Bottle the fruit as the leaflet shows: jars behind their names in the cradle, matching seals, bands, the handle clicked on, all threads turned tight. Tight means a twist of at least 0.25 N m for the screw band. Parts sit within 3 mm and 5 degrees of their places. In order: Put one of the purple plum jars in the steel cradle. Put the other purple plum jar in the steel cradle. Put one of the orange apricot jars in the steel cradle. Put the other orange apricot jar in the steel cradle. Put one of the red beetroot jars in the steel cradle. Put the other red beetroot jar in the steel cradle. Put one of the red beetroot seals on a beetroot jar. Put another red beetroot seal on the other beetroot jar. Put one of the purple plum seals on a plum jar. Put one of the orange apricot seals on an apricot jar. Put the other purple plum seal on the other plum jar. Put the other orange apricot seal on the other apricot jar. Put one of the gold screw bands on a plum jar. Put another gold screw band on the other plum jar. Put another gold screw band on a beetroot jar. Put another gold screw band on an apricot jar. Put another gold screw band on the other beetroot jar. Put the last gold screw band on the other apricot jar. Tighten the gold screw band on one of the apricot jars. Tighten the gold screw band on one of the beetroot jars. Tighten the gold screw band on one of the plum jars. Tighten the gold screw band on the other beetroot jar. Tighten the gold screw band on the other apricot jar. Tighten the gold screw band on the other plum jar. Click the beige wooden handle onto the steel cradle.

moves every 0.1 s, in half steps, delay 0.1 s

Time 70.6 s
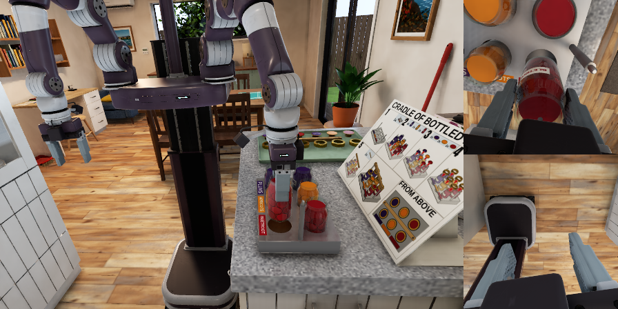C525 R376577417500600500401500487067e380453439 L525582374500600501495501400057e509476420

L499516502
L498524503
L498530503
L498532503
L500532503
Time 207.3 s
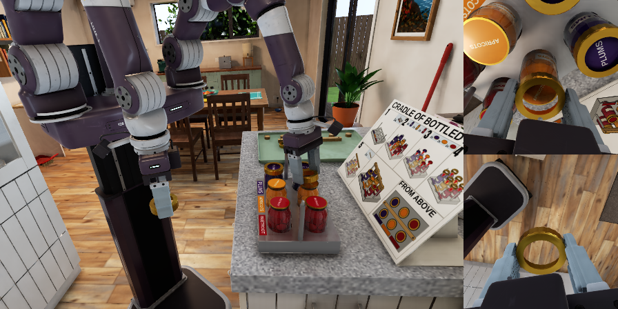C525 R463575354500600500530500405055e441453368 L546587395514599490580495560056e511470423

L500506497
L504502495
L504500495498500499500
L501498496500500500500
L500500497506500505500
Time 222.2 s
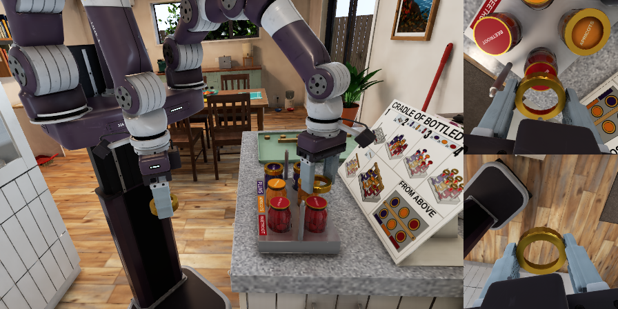C525 R464575354500600500530500405055e441453368 L546579372500600500588500548056e509478412

hold
hold
hold
L500498503
hold
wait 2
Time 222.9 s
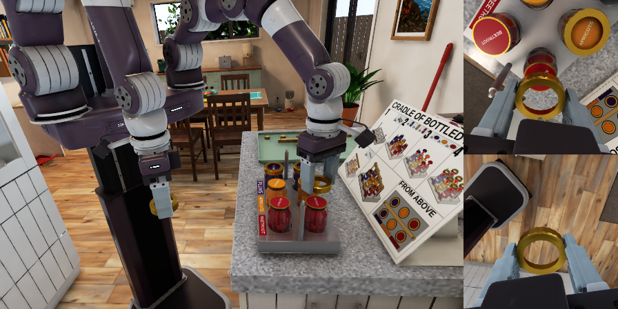C525 R463575354500600500530500405055e441453368 L546579372500600500588500548056e509478412

L496508502492500497500
L496518502488500493500
L496524505482500491500
L495526506478500489500
L495526506480500490500
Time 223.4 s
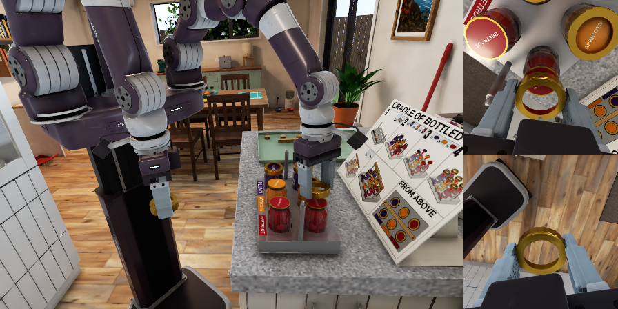C525 R463575354500600500530500405055e441453368 L546584373505599490588500548056e509477414

L496522505484500491500
L498516503492500494500
L499512502497500498500
L501506498
L501500496
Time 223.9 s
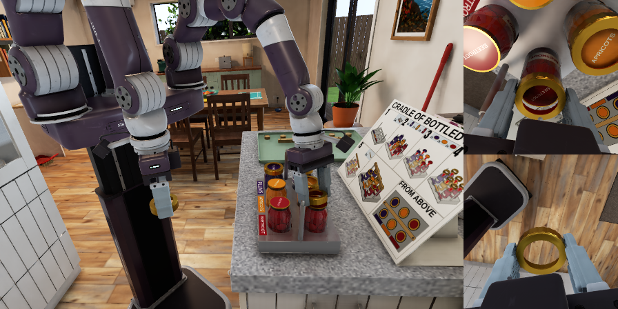C525 R464575354500600500530500405055e441453368 L546589373511597480588500547056e509478416

L502498494
L502500494
L500500497506500505500
L498502499514500508500
L500502500518498509500
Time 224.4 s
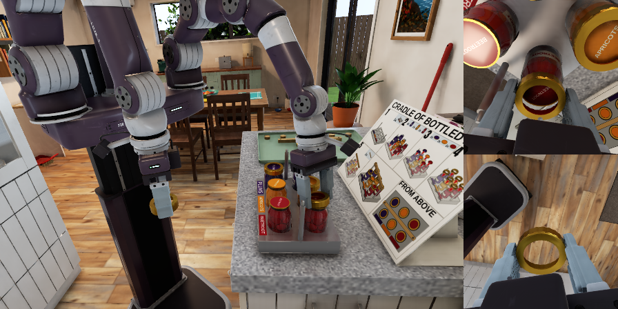C525 R463575354500600500530500405055e441453368 L546589372508598484588500547056e509480414

L499504502518500509500
L497504500516500509500
L496502502514500508500
L498502503
L498502503
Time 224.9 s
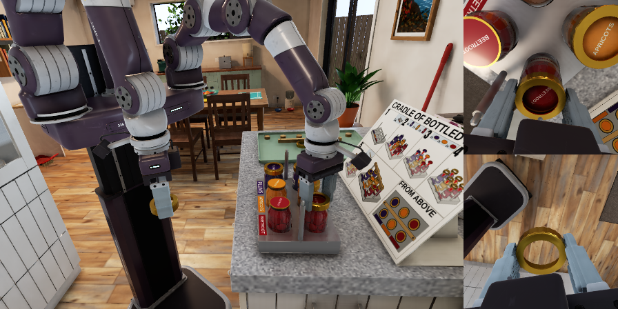C525 R464575354500600500530500405055e441453368 L546591372500600499588500548056e511486410

L498500503500500500500
hold
hold
L497504500500522500500
L497506500501548498500
L498506503501574498500
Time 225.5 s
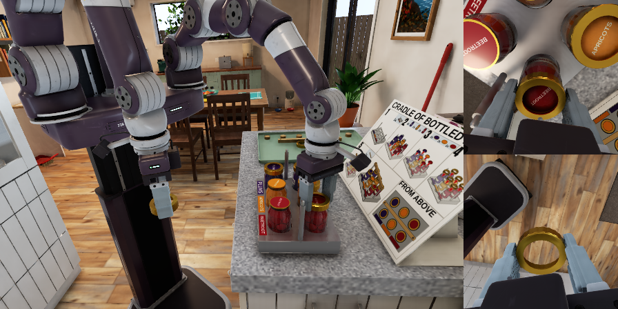C525 R463575354500600500530500405055e441453368 L546591372500600500591500542056e511487410

L498508503501594498500
L499508502501602498500
L499508502501604498500
L499508502501606498500
L498508503501606498500
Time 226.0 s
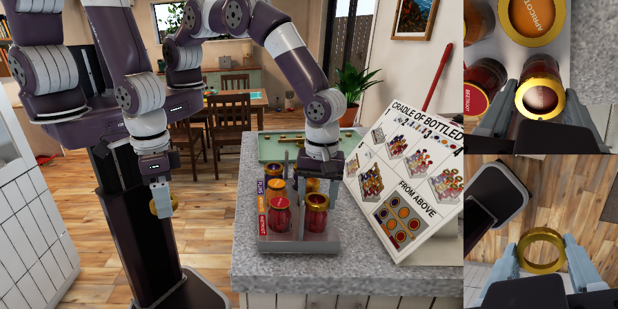C525 R463575354500600500530500405055e441453368 L546591372500600500591500459056e511487410

L498508503501606498500
L499508502501604498500
L499508502500608500500
L498508503500606500500
L498508503501604498500
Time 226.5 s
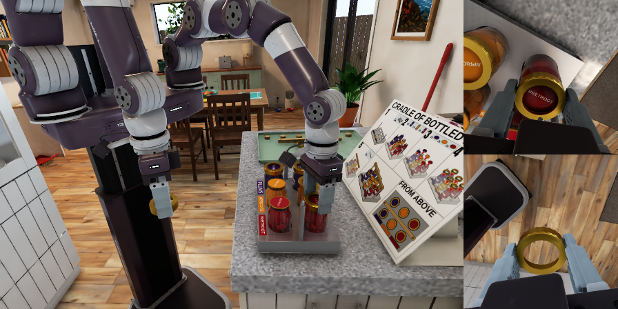C525 R463575354500600500530500405055e441453368 L546591372500600499514499401056e511487410

L499508502503604500500
L498508503503606500500
L498508503501606498500
L496508502501606498500
L496508502501606498500
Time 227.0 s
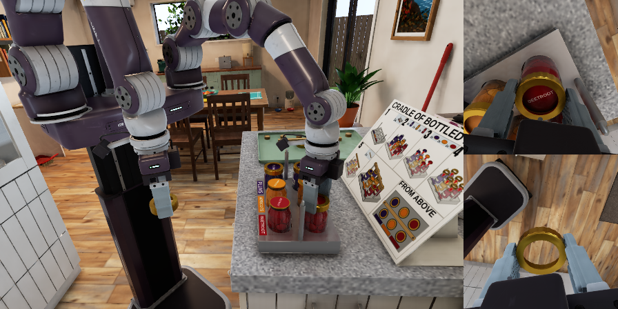C525 R463575354500600500530500405055e441453368 L546592372500600499425499434056e511487410

L498508503501604498500
L499508502501604498500
L499508502502606497500
L496508502502604497500
L497508500501606498500
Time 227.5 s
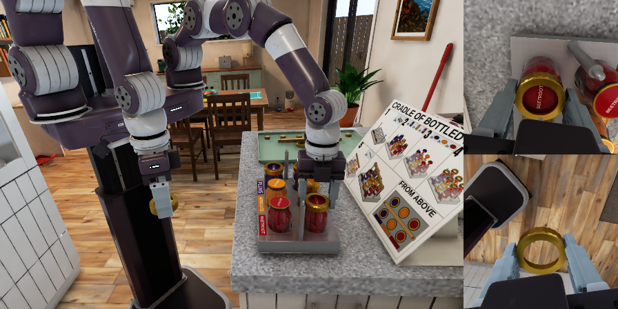C525 R463575354500600500530500405055e441453368 L546592372500600500404500528056e511488410

L497508500501606498500
L496508502501604498500
L496506502500606500500
L496506502500606500500
L496506502500606500500
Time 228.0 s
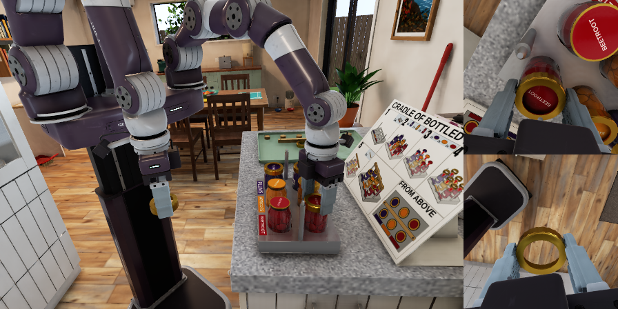C525 R463575354500600500530500405055e441453368 L546592372500600500471500596056e511488410

L496506502500606500500
L496506502500600500500
L496506502500562500500
hold
L496506502500504500500
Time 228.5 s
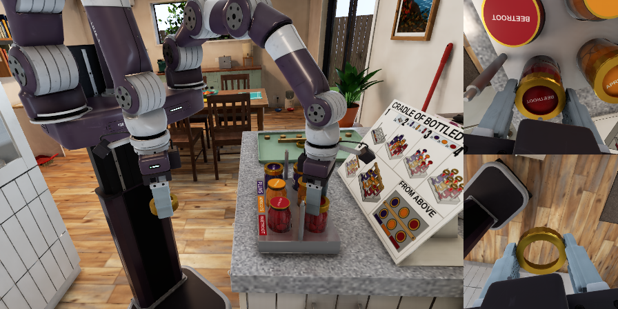C525 R463575354500600500530500405055e441453368 L546592372500600500553500585056e511488410

hold
L496506502500502500512
L496502502
L500496500
L500492500501502498500
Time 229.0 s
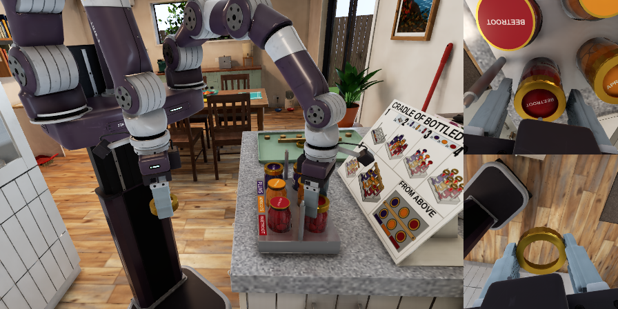C525 R464575354500600500530500405055e441453368 L546593372500600500555500583068e511488410

R500498503500496500500
R517498508500478500500 L498484503
R539498514500454500500 L498468503500496500500
R563500522501428498500 L499444504499486502500
R583500529501406498500 L502426514499476502503
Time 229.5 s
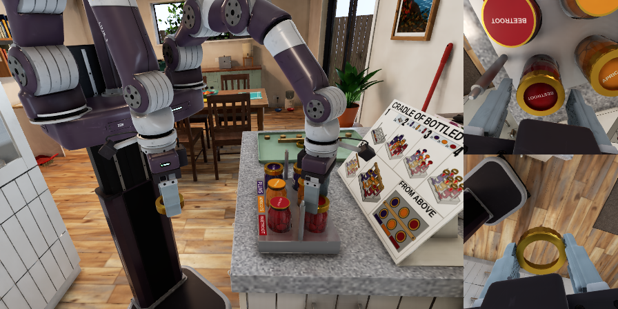C525 R466575355500600500541500409055e443454369 L546590372500600500556499583068e511485410

R589498531500396497500 L508440543500466500500
R591498532500394497500 L512462574500460500500
R592498534501394498500 L516482596500456500500
R592498534501394498500 L519494609502456501500
R592500531502394497500 L519500612502458501500
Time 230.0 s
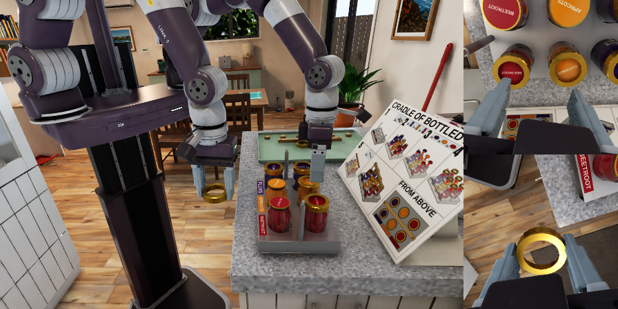C525 R492575363499600499599501488055e455460376 L549576386501600499525501597071e511471420

R590500530502394497500 L519500612502458501500
R590498530502394497500 L518498610502456501500
R586498529501400498500 L518498610503458500500
R569500524501418498500 L518500610503458500500
R550500517501440496500 L518498610502458501500
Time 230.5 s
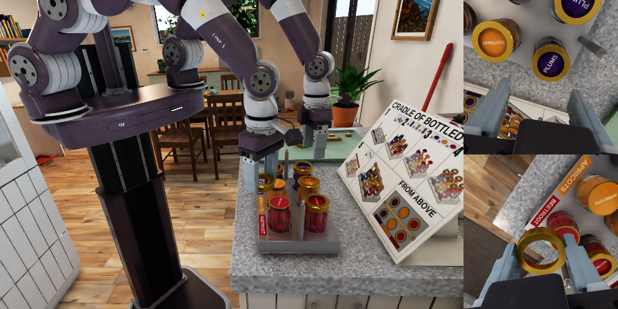C525 R518575372499600500564501577055e466472382 L555576416500600499485501599071e516465436

R524498508501468496500 L516498612500458500500
R504498501 L516498612503456500500
L518498610503456500500
R496498499 L519498612503458500500
L519498612503458500500
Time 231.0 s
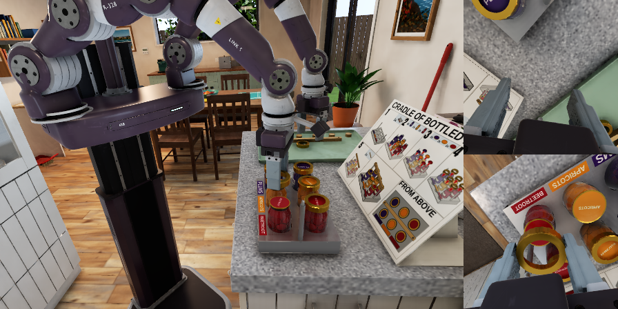C525 R525575374501600500540500592055e469476383 L561576446500600499447501585071e520463454

L519498612501458498500
L519500612501456498500
L518500610502458501500
L518498610503458500500
L516498612503456500500
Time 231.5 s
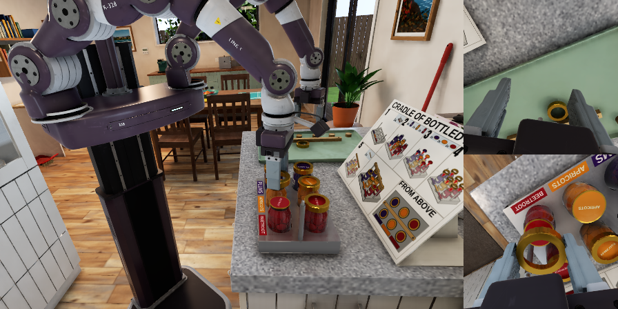C525 R525575374501600500540500592055e469476383 L567577476500600499418501557071e523465472

L518498610503458500500
L519500609503458500500
L516508599501456498500
L511520583501456498500
L506542549501458498500
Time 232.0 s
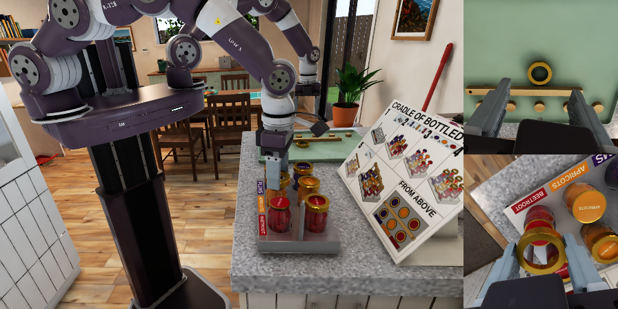C525 R525575374501600500540500592055e469476383 L573577505500600499402500520071e524473488

L501562518501458498500
L499572504502458501500
L497574500501458498500
L497576500501458498500
L497574500501458498500
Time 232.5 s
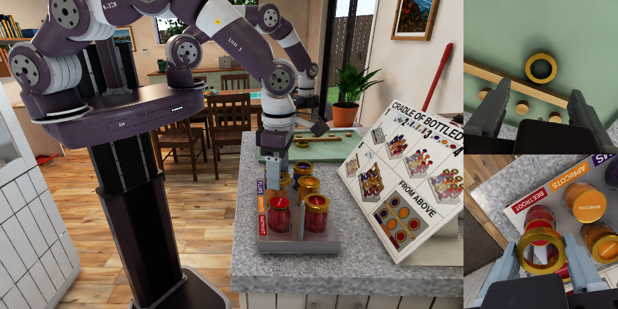C525 R525575374501600500540500592055e469476383 L574594512500600499402500480071e529487493

L497560500501466498500
L498542499501476498500
L497522498501486498500
hold
hold
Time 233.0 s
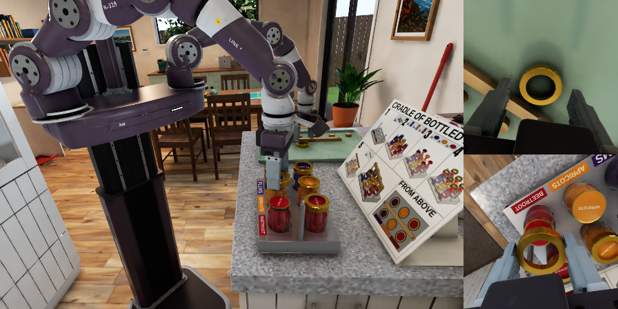C525 R525575374500600500540500592055e469476383 L574608512500600500411500454071e531499494

hold
hold
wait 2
L496496499
hold
hold
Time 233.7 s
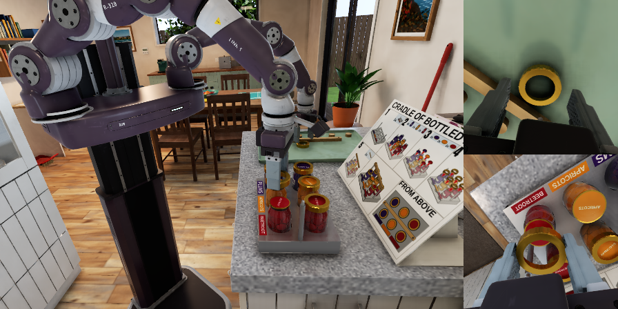C525 R525575374500600500540500592055e469476383 L574608512500600500411500454071e531499493

hold
L497508500
L497518500
L496526502
L498526503498500499500
L497522500
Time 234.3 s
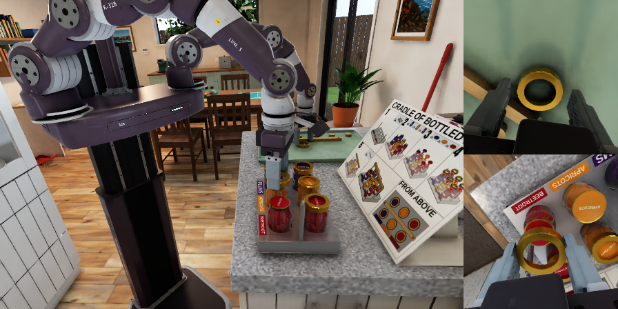C525 R525575374501600500540500592055e469476383 L574612512500600500411500454071e531502494

L497512500500500500476
L496504499500502500500
hold
L498498499501502498500
hold
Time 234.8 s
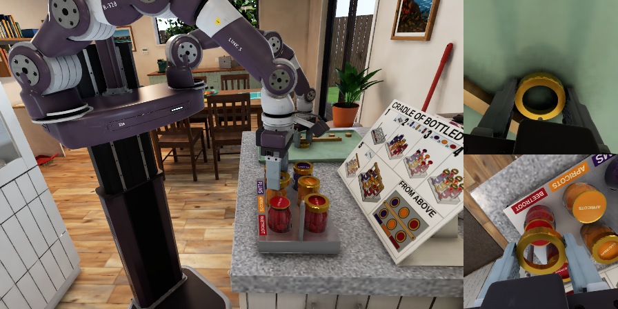C525 R525575374500600500540500592055e469476383 L574616512500600499411500454056e531506494

hold
hold
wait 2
R498506499 L497490500
R498514499 L497476500500496500500
R497516498 L496452499500480500500
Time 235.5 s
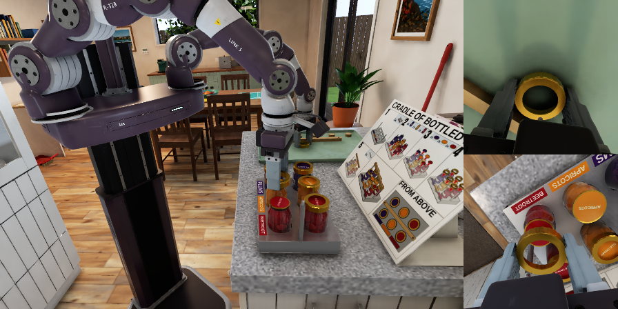C525 R525575374500600500540500592055e469477383 L574615512500600500411500455056e531505494

R496514499 L496428499500460500500
R496508499 L496408499499436502500
L496392499497414500500
L496386499497406500500
L494392495499406502500
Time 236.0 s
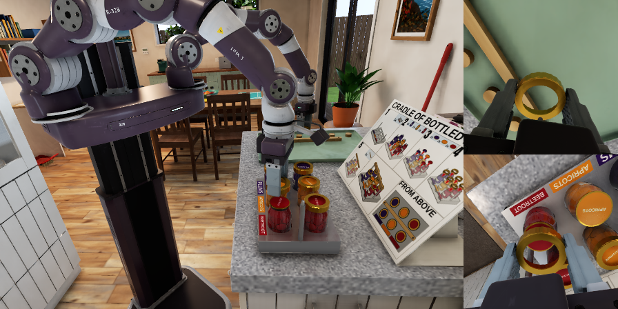C525 R525579374500600500540500592055e470479383 L574595512501600500442501419056e528487493

L487412478499404502500
L476438455497404500500
L464466428497404500500
L454486408496404502500
L448496399496404502500
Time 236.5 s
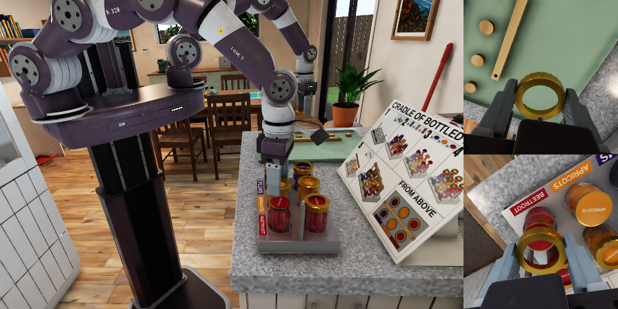C525 R525579374500600500540500592055e470479383 L570575503501600501528500404056e522468486

L449498397497404500500
L449498397497404500500
L448498399497404500500
L448498399497404500500
L448498396497404500500
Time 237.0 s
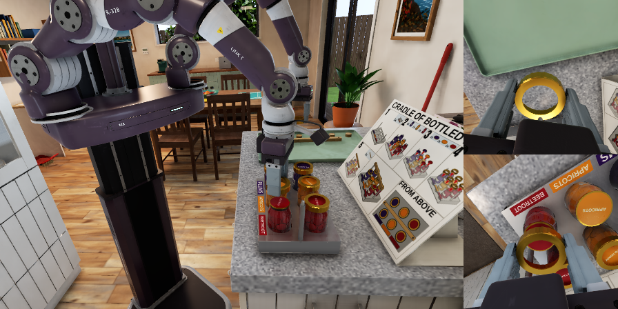C525 R525579374500600500540500592055e470479383 L557575476501600501593499463056e517460471

L448498396497404500500
L448498399497404500500
L450500400496406502500
L451500401496408502500
L458498419497424500500
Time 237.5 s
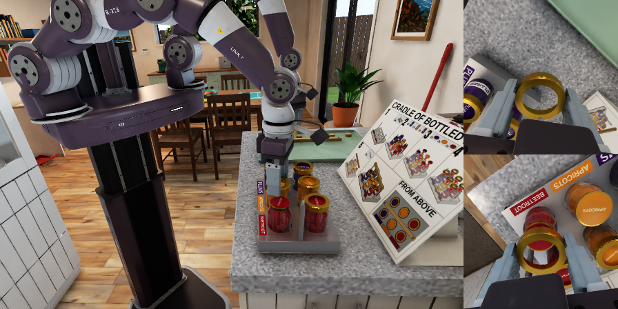C525 R525579374500600500540500592055e470479383 L543575448500600501586499550056e511456454

L469498442498444499500
L480498470497470500500
hold
L498498499
hold
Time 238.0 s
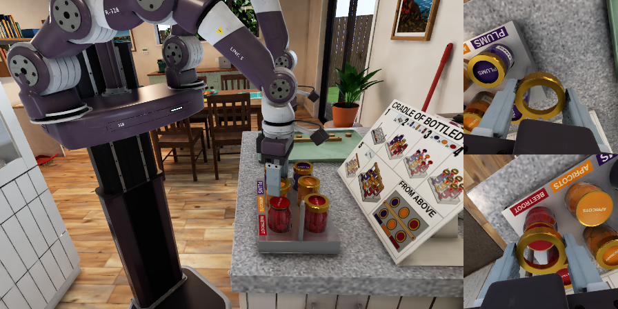C525 R525579374500600500540500592055e470479383 L537575435500600500558500582056e508455447

hold
hold
hold
R496498499 L496498499
R496498499
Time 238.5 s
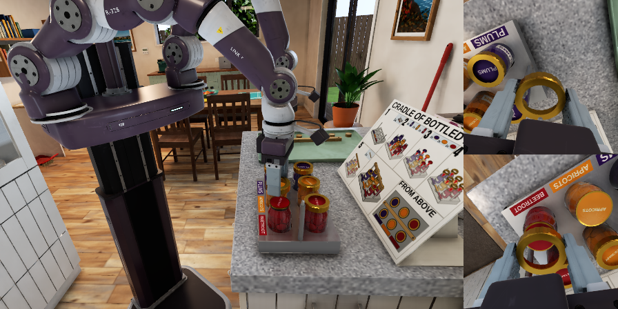C525 R525579374501600500540500592055e470479383 L537575435500600500558500582056e508455446

hold
hold
R497506498499500494500
R497516498494500488500
R495524496492500481500
R494526498491500478500
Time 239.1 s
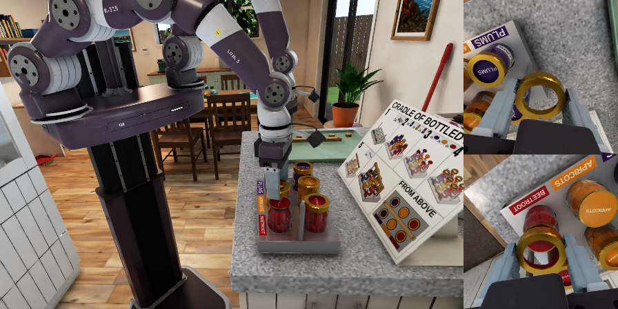C525 R525582373506600497540500592055e469478383 L537575435500600500558500582056e508455446

R496524499491500478500
R497518500493500482500
R497514500496498489500
R498510499
R500506497500500500500
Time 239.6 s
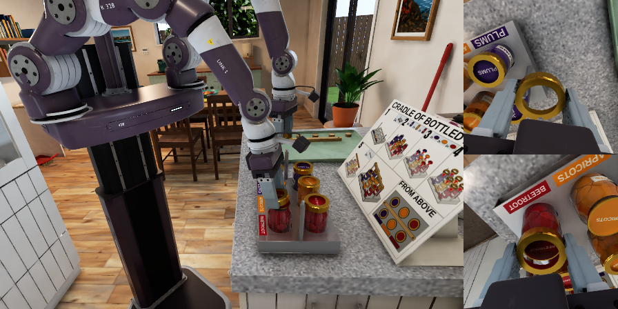C525 R525588373521597491539500592055e468478384 L537575435500600500558500582056e508455446

R502502497
R504500498
R504498498
R501500498504500508500
R498502499506500515500
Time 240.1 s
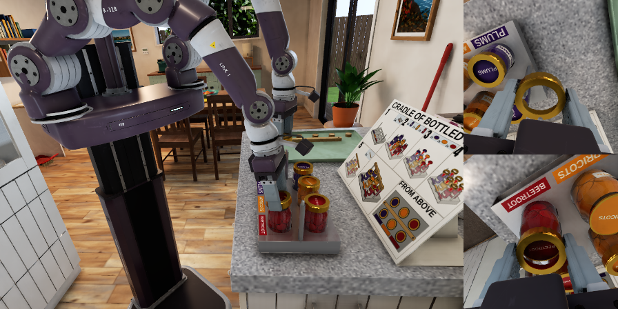C525 R526588372520598492539500592055e469480384 L537575435500600500558500582056e508455446

R498502499508500519500
R498502499508500519500
R498502499507500518500
R497502500506500515500
R494502501504500508500
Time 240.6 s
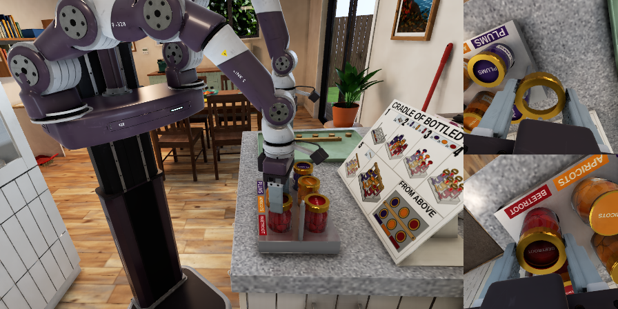C525 R526590372502600499539500592055e472486382 L537575435500600500558500582056e508455446

R494502501
hold
hold
hold
R494504501502522501500
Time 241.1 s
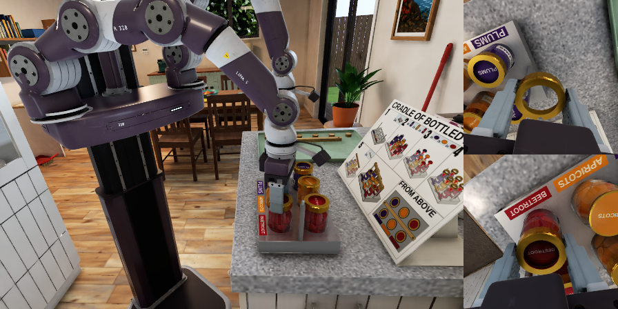C525 R526590372501600499539500592055e473488382 L537575435500600500558500582056e508455446

R494506501502548501500
R494506501502576501500
R494508501502596501500
R494508501500602500500
R493508500500606500500
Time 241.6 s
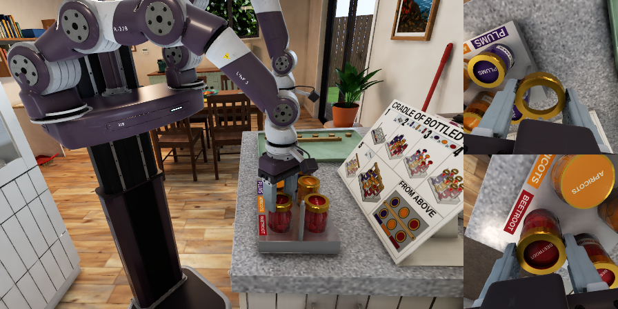C525 R526590373500600500586500551055e473489382 L537575435500600500558500582056e508455446

R493508500502606501500
R493508500502606501500
R494508501500608500500
R494508501500606500500
R494508501500606500500
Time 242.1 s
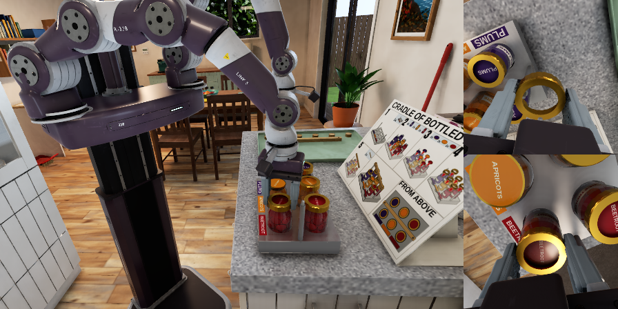C525 R526590373500600500590500456055e473489381 L537575435500600500558500582056e508455446

R493508500500606500500
R493506500499604502500
R493508500499606502500
R494506501499604502500
R493506500499606502500
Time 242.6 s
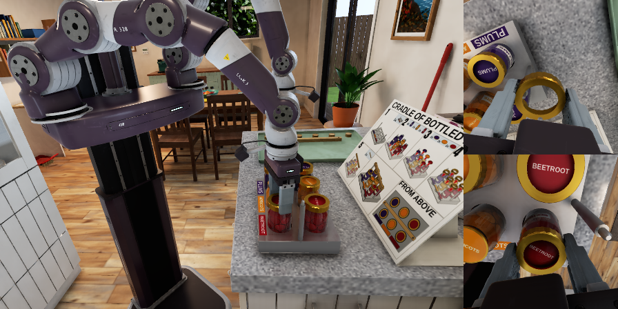C525 R526590373500600500521500402055e473489381 L537575435500600500558500582056e508455446

R493506500497606500500
R493506500499606502500
R493506500499606502500
R494506501499604502500
R494506501499604502500
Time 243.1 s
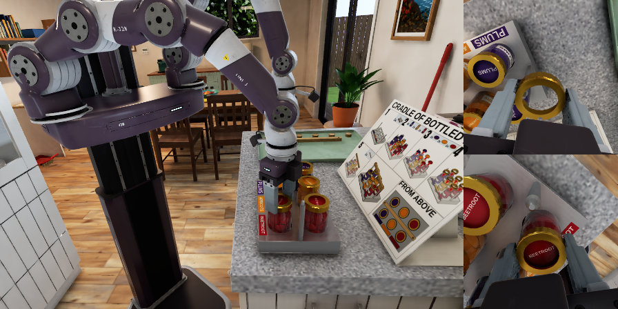C525 R526590372501600501422501437055e473489381 L537575435500600500558500582056e508455446

R494506501499606502500
R494506501499606502500
R494506501500604503500
R493506500500606503500
R493508500499606502500
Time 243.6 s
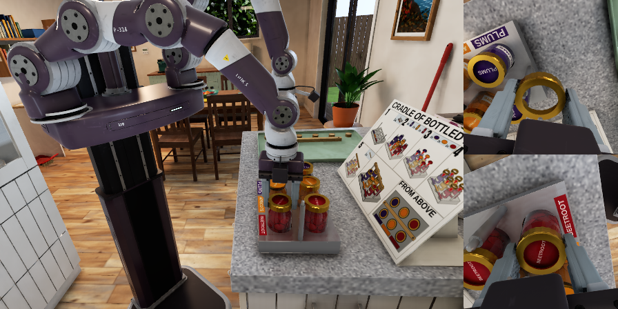C525 R526591373501600500405501531055e473489381 L537575435500600500558500582056e508455446

R493508500499606502500
R493508500499606502500
R493506500500606503500
R494506501500598503500
R494506501500560503500
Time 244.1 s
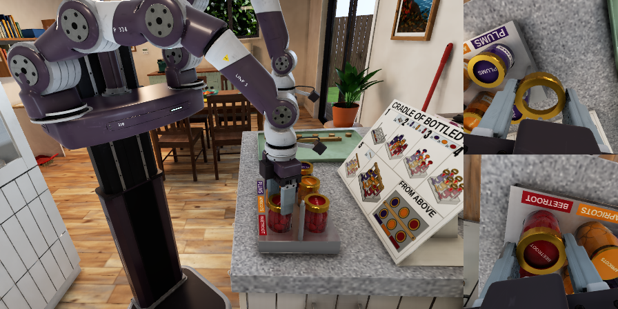C525 R526591372501600500475500597055e473489381 L537575435500600500558500582056e508455446

hold
R493506500500504500500
hold
hold
R496502499502502501513
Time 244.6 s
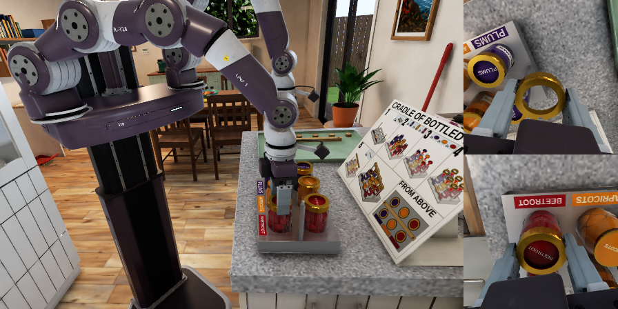C525 R526591373501600499492501600055e473489382 L537575435500600500558500582056e508455446

R496500499
R496498499
R494492501
R496480502
R497464500500496500500 L495498496
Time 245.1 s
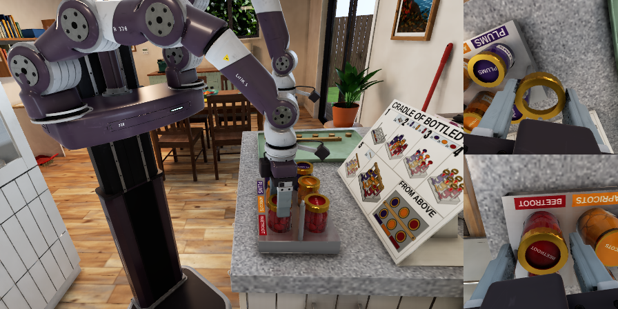C525 R526590372500600500493500600068e473489381 L537575435500600500558500582056e508455446

R496440495500476500500 L492498477500506500500
R492426484500454500500 L487496453501512498500
R479444454500442500500 L480496423501522498500
R467472423502434501500 L476496402500528500500
R462488404502432501500 L474496391499530502500
